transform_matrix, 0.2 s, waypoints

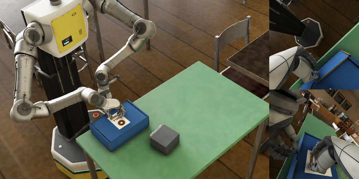R 489 -106 94, 0 0 -100, 49 87 0, 30, tips 15 28 134, 25 73 135, 7 74 135, -11 74 131. L 414 -68 51, 65 -37 -66, 67 -13 73, 16, tips 16 -34 134, 25 -66 135, 6 -66 135, -11 -67 132. Base. Camera 1500 -996 1536, -50 53 -69, 77 63 -8
right matrix: -0.874 0.487 0.003 0.489 0.487 0.874 0.003 -0.106 -0.001 0.004 -1.000 0.094; gripper: 0.030; thumb: 0.015 0.028 0.134; index: 0.025 0.073 0.135; middle: 0.007 0.074 0.135; ring: -0.011 0.074 0.131
left matrix: 0.354 0.672 0.651 0.414 0.921 -0.129 -0.369 -0.068 -0.164 0.730 -0.664 0.051; gripper: 0.016; thumb: 0.016 -0.034 0.134; index: 0.025 -0.066 0.135; middle: 0.006 -0.066 0.135; ring: -0.011 -0.067 0.132
base: 0.000 0.000 0.000

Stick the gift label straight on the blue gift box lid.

right matrix: -0.874 0.486 0.000 0.479 0.486 0.874 0.003 -0.106 0.001 0.002 -1.000 0.100; gripper: 0.035; thumb: 0.014 0.024 0.134; index: 0.025 0.077 0.135; middle: 0.007 0.078 0.135; ring: -0.011 0.078 0.131
left matrix: 0.355 0.671 0.651 0.410 0.921 -0.129 -0.369 -0.067 -0.164 0.730 -0.664 0.053; gripper: 0.019; thumb: 0.015 -0.031 0.135; middle: 0.006 -0.067 0.136
